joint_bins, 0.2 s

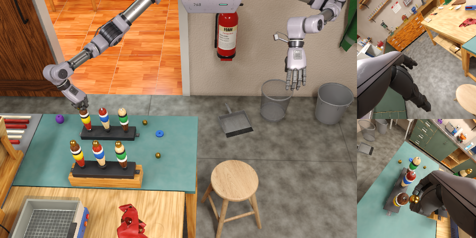R joints 39 46 38 57 -98 -113, 424 -637 241, -3 -20 -98, 17 97 -20, 21, tips 15 29 124, 22 65 125, 5 64 125, -12 43 56, -28 40 51. L joints 4 74 125 -122 71 -144, 419 341 434, 0 0 -100, -100 0 0, 96, tips 15 12 123, 26 -105 124, 5 -106 125, -16 -106 122, -40 -102 103. Torso joints 801. Base. Camera 1634 5 1482, -67 -9 -73, -8 100 -5

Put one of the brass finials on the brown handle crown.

103 136 155 151 137 156 16 128 128 128 128 128 128 128 128 128 128 128 128 128 128 128 130 126 127 128 130 127 255 128 128 128 128 128 128 128 128 128 128 128 128 128 128 128 128 128 128 128
